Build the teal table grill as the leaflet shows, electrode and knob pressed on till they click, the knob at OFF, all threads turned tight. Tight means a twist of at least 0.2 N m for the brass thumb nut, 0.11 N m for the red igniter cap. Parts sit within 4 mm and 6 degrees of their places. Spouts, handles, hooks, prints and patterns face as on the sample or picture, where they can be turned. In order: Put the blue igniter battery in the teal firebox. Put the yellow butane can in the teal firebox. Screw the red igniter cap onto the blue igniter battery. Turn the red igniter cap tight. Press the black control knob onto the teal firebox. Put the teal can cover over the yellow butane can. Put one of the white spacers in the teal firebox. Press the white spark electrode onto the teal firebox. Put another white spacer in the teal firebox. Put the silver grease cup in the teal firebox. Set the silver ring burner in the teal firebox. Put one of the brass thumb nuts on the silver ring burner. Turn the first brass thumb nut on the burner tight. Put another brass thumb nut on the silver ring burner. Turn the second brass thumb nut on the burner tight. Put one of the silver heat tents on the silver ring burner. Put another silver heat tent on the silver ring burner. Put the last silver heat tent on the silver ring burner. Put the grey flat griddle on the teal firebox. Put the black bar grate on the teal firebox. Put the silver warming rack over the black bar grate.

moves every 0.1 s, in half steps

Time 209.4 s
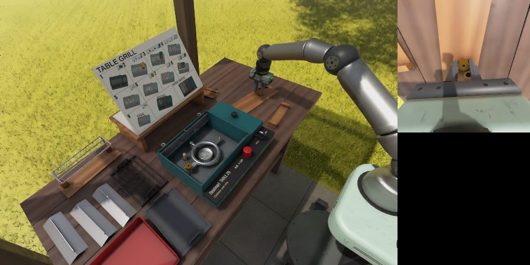C548 R569688484500600500426500567025e611600410

R497436497500486500500
R493420490500472500500
R485406476500458500500
R471398458500444500500
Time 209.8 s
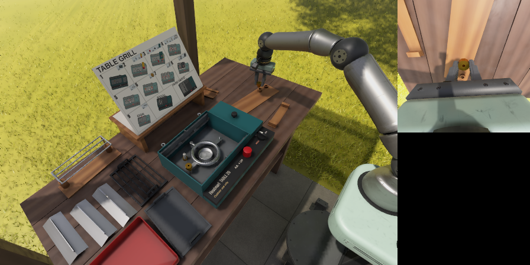C548 R568671482500600500414500551025e613592406

R455410435500438500500
R444430415498436499500
R436454403499436497500
R434470400500436500500
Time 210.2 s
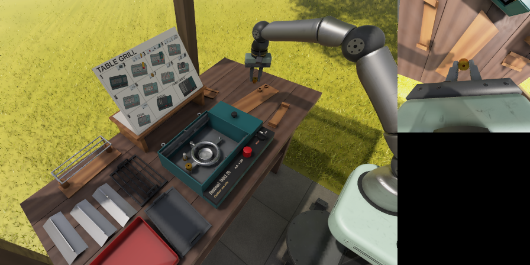C548 R556655465500600500400500505025e612580396

R431482396500436500500
R429484395500436500500
R429486395500436500500
R431488396497438501500
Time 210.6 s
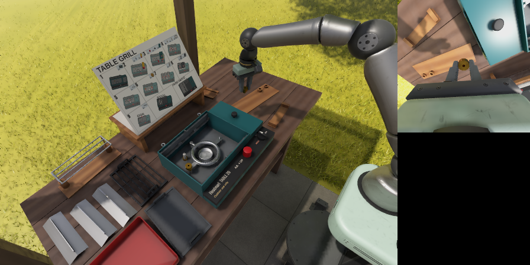C548 R540652442500600501410501457025e609573388

R431488396497440501500
R430490393500444500500
R430496393500446500500
R431510396500450500500
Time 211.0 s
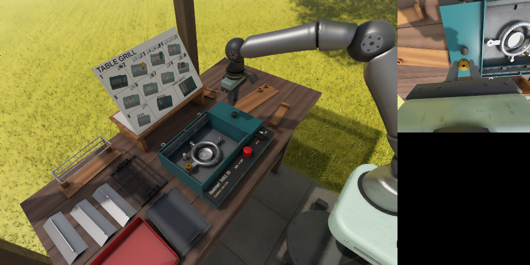C548 R524650419500600500437500422025e603571382

R438536408500456500500
R448556421499462502500
R463572446497472501500
R477578468498482499500
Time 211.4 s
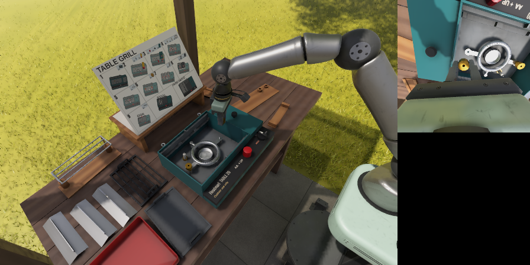C548 R512661402500600500462500407025e595576380

R490566484500492500500e484526517
R496550494e493520516
R501534498
R498524499
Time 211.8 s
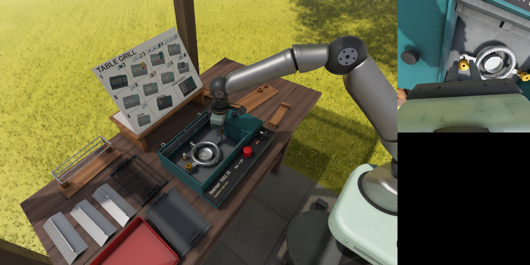C548 R510673400500600500465500406025e592581383

R500512500
hold
hold
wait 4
R501502498
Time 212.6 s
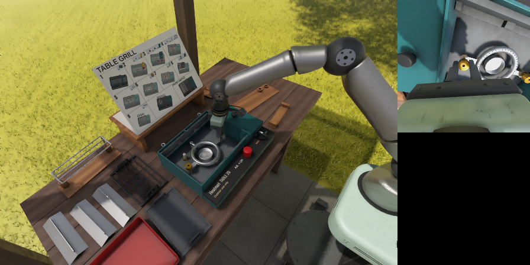C548 R510675400500600500465500406025e592581383

R499506497
R498510499
R498512499
R500512500
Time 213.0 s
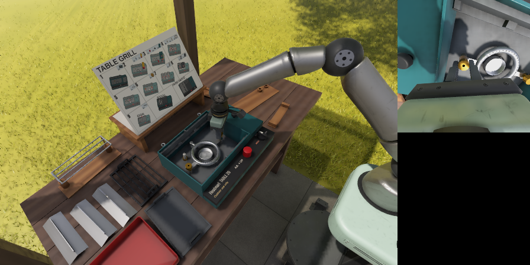C548 R510677400500600500465500406025e591582383

R500510500
R500508500
hold
hold
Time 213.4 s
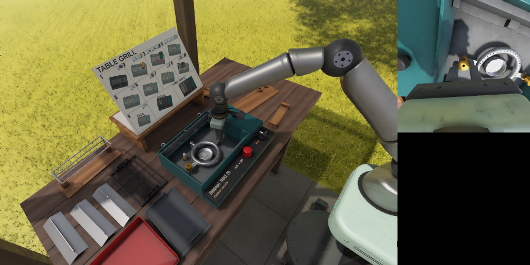C548 R510678400500600500465500406025e591582384

R500506500499548502500
R500506500500596500500
R500506500500614500500
R501506498500616500500
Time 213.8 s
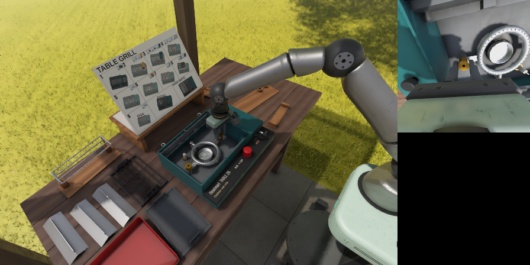C548 R510678400500600500420499439025e589580380

R501506498500616500500
R501506498500616500500
R501506498498616499500
R501506498498616499500
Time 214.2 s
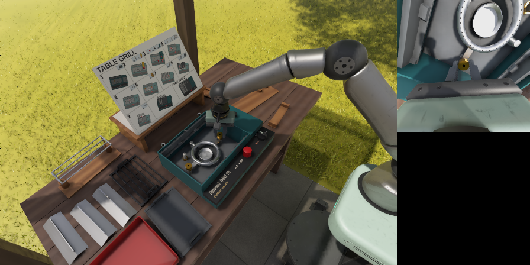C548 R510678400499600500402499522025e586578373

R501506498500616500500
R501506498500616500500
R501506498498616499500
R501506498498616499500
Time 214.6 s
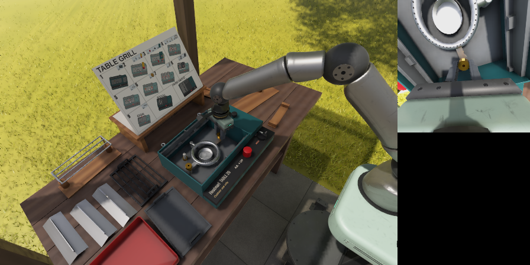C548 R510678400499600500454500589025e583577367

R501506498498616499500
R499506497498616499500
R499506497498616499500
R499506497498616499500
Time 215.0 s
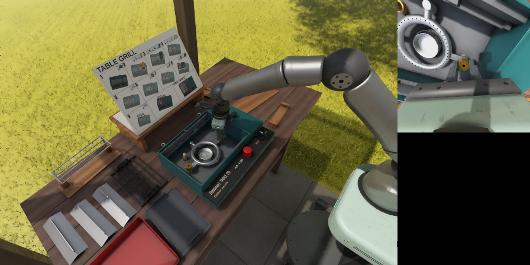C548 R510678400499600500538500593025e580577360

R498506499498616499500
R498506499498616499500
R498506499500616500500e479510464
R498506499500616500500
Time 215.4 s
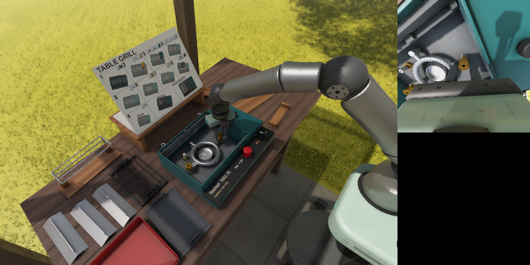C548 R510678399500600500595500531025e576578353

R500506500500616500500
R500506500500616500500
R500506500500618500500
R500506500500616500500
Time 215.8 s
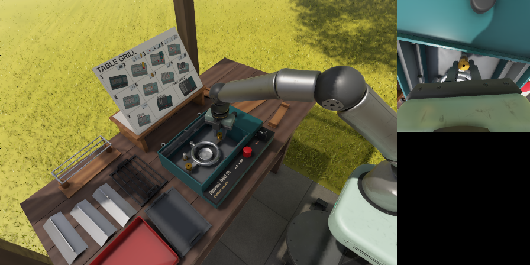C548 R510678399500600500585500447025e573580347

R500506500500616500500
R500506500500616500500
R500506500500616500500
R500506500500616500500
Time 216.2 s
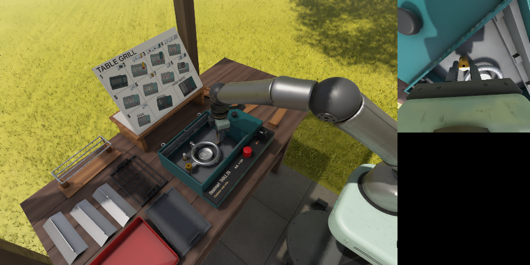C548 R510678400500600500514500401025e569583341

R502506501500616500500
R502506501500608500500e482524472
R500506500500568500500
hold
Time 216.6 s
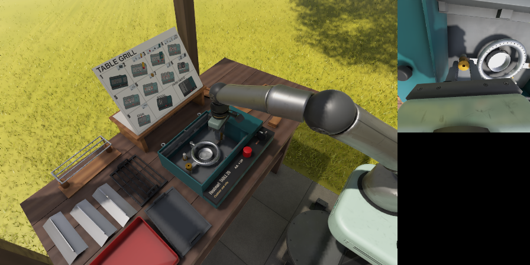C548 R510678400500600500445500416025e566587336

hold
hold
R500500500
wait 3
R500500500500500500510
R500500500500500500509
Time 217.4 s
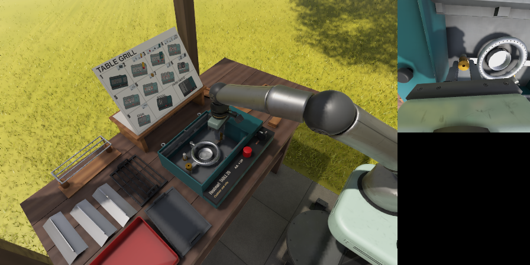C548 R510678400500600500444500417031e566587336

hold
hold
R500502500500482500500
R500504500500438500500
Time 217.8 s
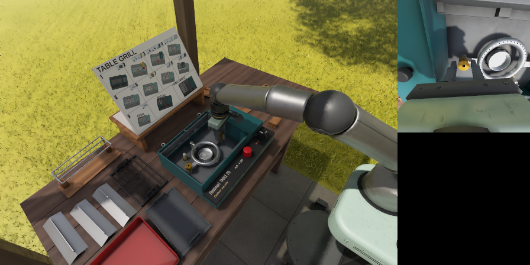C548 R510678400500600500449500414034e566587336

R500504500500402500500
R500502500500388500500
R501502498500386500500
R500500500499386502500
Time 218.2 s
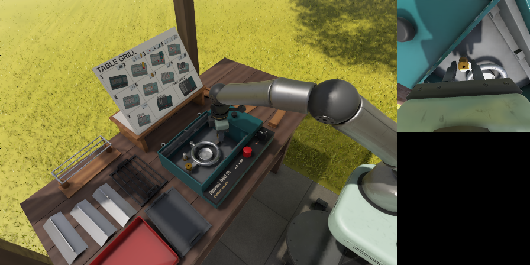C548 R510679400500600500526500403034e569583342

R500500500500386500500
R500498500500386500500
R500500500500386500500
R502500501500386500500
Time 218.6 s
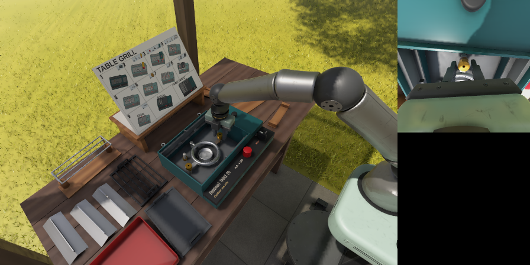C548 R510679400500600500590500457034e573580349

R500500500500386500500
R500500500500386500500e513494525
R500500500500386500500
R500500500500386500500
